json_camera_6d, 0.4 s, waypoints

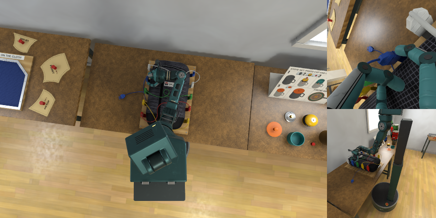R -109 -213 1396, -76 1 65, 65 15 75, 53, tips 0 30 106, 32 19 153, -32 19 153. Base. Camera 1524, -1 -12 -99
{"arm": {"position": [-0.109, -0.213, 1.396], "rotation": [0.094, -0.988, 0.120, 0.648, 0.152, 0.746], "gripper": 0.053, "thumb": [0.000, 0.030, 0.106], "index": [0.032, 0.019, 0.153], "middle": [-0.032, 0.019, 0.153]}, "base": [0.000, 0.000, 0.000]}

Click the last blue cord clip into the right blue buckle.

{"arm": {"position": [-0.071, -0.212, 1.374], "rotation": [0.094, -0.988, 0.120, 0.648, 0.152, 0.747], "gripper": 0.053, "thumb": [0.000, 0.029, 0.106], "index": [0.032, 0.018, 0.153], "middle": [-0.032, 0.019, 0.153]}, "base": [0.000, 0.000, 0.000]}
